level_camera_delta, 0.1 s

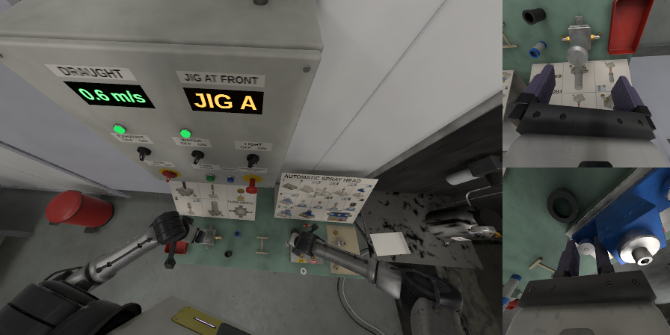R 216 890 18, 0 100 0, 82 0 -57, 27. L -239 694 56, 0 100 0, -95 0 32, 94. Base. Camera 939, 0 90 44, 100 0 0

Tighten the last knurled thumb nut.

R500500500500501500485 L500500500
